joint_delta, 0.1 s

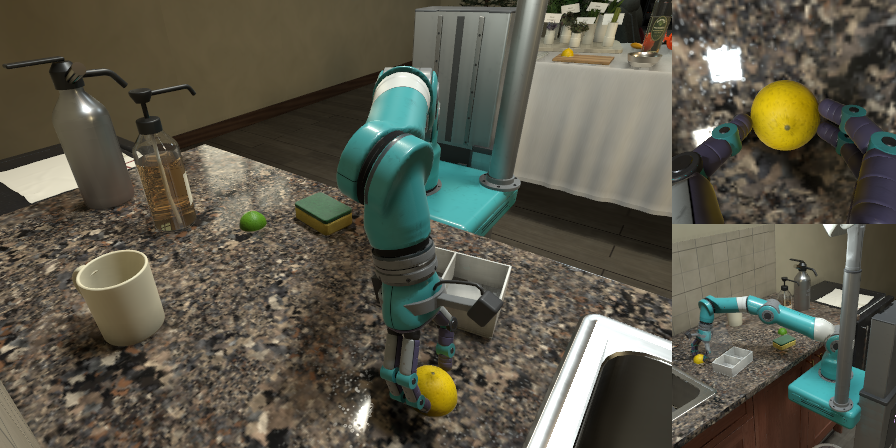R joints -27 63 33 -10 87 0, 553 320 21, 5 31 -95, 100 -3 4, 46, tips 0 -30 121, 10 31 123, -10 31 123. Torso joints 521. Camera 829 437 389, -65 -56 -52, -64 77 -4

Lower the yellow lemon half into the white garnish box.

R499502502499496502512t500493500i500505500m500505500
